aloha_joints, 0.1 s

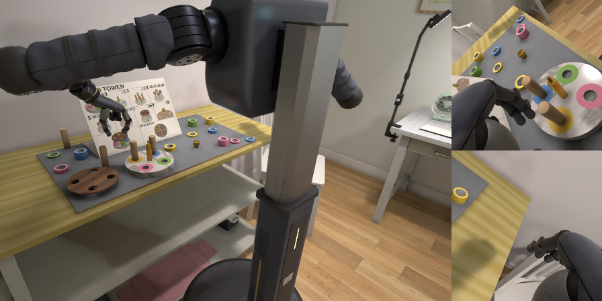R joints -22 44 50 126 62 -90 -2, 354 -480 261, 0 0 -100, 100 0 0, 96, tips 15 -12 123, 21 106 124, 4 106 125, -13 107 122, -28 104 102. L joints 60 67 -78 99 113 -62 -75, 440 276 153, -1 0 -100, 5 100 0, 38, tips 14 -21 124, 24 -73 126, 6 -73 125, -10 -41 61, -22 -40 56. Torso joints 814. Base. Camera -490 569 550, 67 -59 -45, -64 -77 4
[1.043, 1.178, -1.355, 1.726, 1.977, -1.086, -1.300, 0.39, 0.014, -0.021, 0.124, 0.024, -0.073, 0.126, 0.006, -0.073, 0.125, -0.010, -0.041, 0.061, -0.022, -0.040, 0.056, -0.382, 0.763, 0.874, 2.199, 1.089, -1.568, -0.043, 1.00, 0.015, -0.012, 0.123, 0.021, 0.106, 0.124, 0.004, 0.106, 0.125, -0.013, 0.107, 0.122, -0.028, 0.104, 0.102, 0.814, 0.000, 0.000, 0.000]

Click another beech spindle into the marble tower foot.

[1.028, 1.165, -1.330, 1.589, 2.021, -1.157, -1.440, 0.40, 0.015, -0.020, 0.124, 0.023, -0.073, 0.126, 0.007, -0.073, 0.125, -0.010, -0.041, 0.064, -0.022, -0.040, 0.058, -0.382, 0.763, 0.874, 2.197, 1.089, -1.567, -0.044, 1.00, 0.015, -0.012, 0.123, 0.021, 0.106, 0.124, 0.004, 0.106, 0.125, -0.013, 0.107, 0.122, -0.028, 0.104, 0.102, 0.814, 0.000, 0.000, 0.000]
